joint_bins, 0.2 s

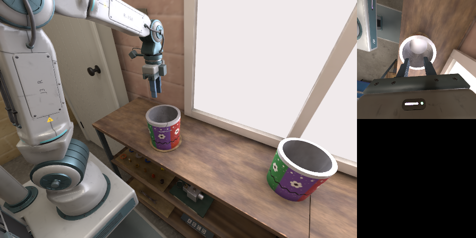R joints 38 6 43 109 -5 70 -104, 453 11 270, -5 -2 -100, 93 36 -5, 38. Torso joints 462. Camera 35 -432 579, 63 50 -60, 61 -80 -2

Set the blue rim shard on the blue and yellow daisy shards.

done
